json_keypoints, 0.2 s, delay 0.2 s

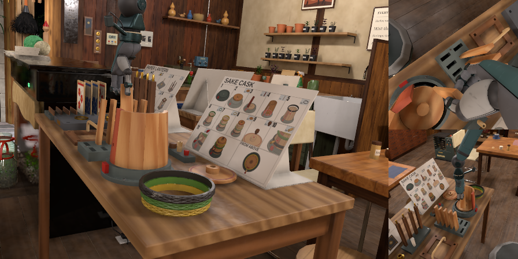R 436 280 214, 27 -54 -80, -36 71 -60, 5, tips 18 52 119, 23 71 99, 5 73 105. Base. Camera 360 -691 323, 26 94 -20, 96 -25 9
{"arm": {"points": [403.2, 344.6, 310.2, 440.2, 271.2, 221.8, 431.3, 288.9, 206.9], "thumb": [18.0, 52.3, 119.2], "index": [22.9, 70.6, 99.4], "middle": [5.2, 73.4, 104.9]}, "base": [0.0, 0.0, 0.000]}

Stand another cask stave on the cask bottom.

{"arm": {"points": [405.5, 306.3, 309.8, 474.9, 266.1, 220.0, 461.1, 274.1, 208.0], "thumb": [18.9, 58.9, 115.6], "index": [22.8, 70.2, 99.6], "middle": [5.2, 72.4, 105.0]}}
